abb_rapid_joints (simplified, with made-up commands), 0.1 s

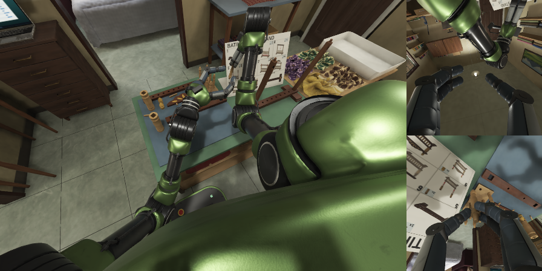R joints 27 44 103 -7 -105 -150, 626 -470 234, 23 17 -96, -57 82 1, 6, tips 0 -13 145, 12 9 147, -12 11 147. L joints -50 13 123 -15 -26 -83, 422 -278 362, 10 -97 23, 95 16 27, 39, tips 0 29 145, 12 -28 146, -12 -27 146. Torso joints 485. Base. Head -26 61. Camera 92 -31 673, 43 -21 -88, -43 -90 0
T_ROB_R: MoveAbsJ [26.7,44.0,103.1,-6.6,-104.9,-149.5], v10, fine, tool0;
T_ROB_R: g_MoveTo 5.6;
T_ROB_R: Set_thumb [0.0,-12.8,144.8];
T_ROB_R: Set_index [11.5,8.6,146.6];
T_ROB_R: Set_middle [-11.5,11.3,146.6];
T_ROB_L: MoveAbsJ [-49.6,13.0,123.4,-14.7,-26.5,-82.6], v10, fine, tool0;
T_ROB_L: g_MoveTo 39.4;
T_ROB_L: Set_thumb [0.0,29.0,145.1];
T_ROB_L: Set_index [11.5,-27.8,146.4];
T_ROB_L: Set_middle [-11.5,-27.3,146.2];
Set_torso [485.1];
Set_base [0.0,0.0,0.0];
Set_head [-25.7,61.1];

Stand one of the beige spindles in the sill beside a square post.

T_ROB_R: MoveAbsJ [33.1,46.2,106.9,-6.6,-104.9,-151.1], v400, fine, tool0;
T_ROB_R: g_MoveTo 0.0;
T_ROB_R: Set_thumb [0.0,-1.1,139.9];
T_ROB_R: Set_index [11.5,-0.8,142.8];
T_ROB_R: Set_middle [-11.5,1.9,142.7];
T_ROB_L: g_MoveTo 39.7;
T_ROB_L: Set_thumb [0.0,29.3,145.0];
T_ROB_L: Set_index [11.5,-27.5,146.3];
T_ROB_L: Set_middle [-11.5,-27.4,146.1];
Set_base [0.0,0.1,0.0];
Set_head [-25.6,61.1];
